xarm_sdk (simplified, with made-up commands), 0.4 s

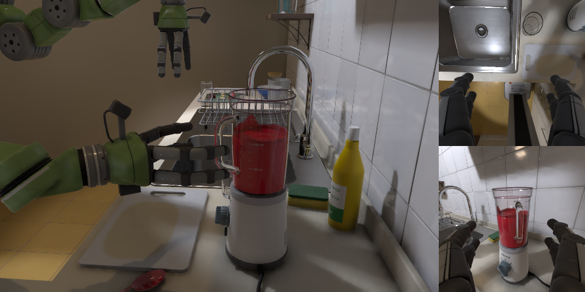R 739 -254 230, 86 52 0, 52 -86 0, 122, tips 18 -69 147, 18 69 147, -18 69 147, -18 -69 147. L 625 112 315, 0 0 -100, 0 -100 0, 126, tips 18 74 147, 18 -74 147, -18 -74 147, -18 74 147. Camera 816 -786 419, -8 94 -33, 100 9 0
right.set_servo_cartesian([738.9, -254.4, 230.2, -101.6, -89.9, -47.3])
right.set_gripper_position(823)
right.move_thumb(18.4, -69.1, 146.7)
right.move_index(18.4, 69.0, 146.9)
right.move_middle(-18.4, 69.0, 146.9)
right.move_ring(-18.4, -69.1, 146.9)
left.set_servo_cartesian([625.3, 111.9, 315.0, -179.9, 0.1, 0.0])
left.set_gripper_position(850)
left.move_thumb(18.4, 74.0, 146.6)
left.move_index(18.4, -74.1, 146.5)
left.move_middle(-18.4, -74.1, 146.5)
left.move_ring(-18.4, 74.1, 146.5)

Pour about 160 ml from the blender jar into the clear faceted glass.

right.set_servo_cartesian([800.4, -217.5, 208.2, -123.8, -89.7, -24.6])
right.set_gripper_position(763)
right.move_thumb(18.4, -63.1, 146.7)
right.move_index(18.4, 65.0, 146.9)
right.move_middle(-18.4, 65.0, 146.9)
right.move_ring(-18.4, -65.1, 146.9)
left.set_servo_cartesian([626.2, 112.0, 314.6, -180.0, 0.1, 0.0])
